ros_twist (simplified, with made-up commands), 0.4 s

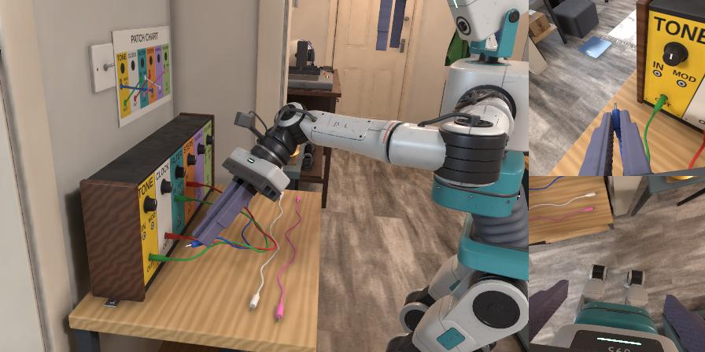R 304 28 427, 0 0 -100, 0 -100 0, 128. L 430 656 127, 33 64 -69, 89 -46 0, 10. Camera 27 1216 499, 43 -83 -35, -88 -47 4

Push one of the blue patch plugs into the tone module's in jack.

right_twist: {linear: {x: 0.000, y: 0.000, z: 0.000}, angular: {x: 0.00, y: 0.00, z: 0.00}}
right_gripper: {position: 0.128}
left_twist: {linear: {x: 0.085, y: 0.028, z: 0.068}, angular: {x: -0.01, y: 0.01, z: -1.17}}
left_gripper: {position: 0.000}
